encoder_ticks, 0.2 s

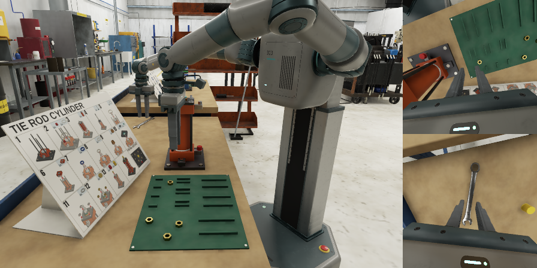R joints 109 82 -124 95 -89 74 -29, 483 -627 45, 0 0 -100, -66 76 0, 34. L joints 109 15 -119 93 -71 67 30, 616 36 125, 0 0 -100, 64 77 0, 31. Torso joints 637. Base. Camera 962 745 430, -50 -80 -33, -85 53 1
3284,2984,636,3129,1038,2889,1717,34,3286,2216,699,3103,1236,2806,2389,31,637,0,0,2048

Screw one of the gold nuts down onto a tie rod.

3284,2984,636,3129,1038,2889,1717,34,3255,2208,635,3059,1230,2741,2690,32,637,0,0,2048
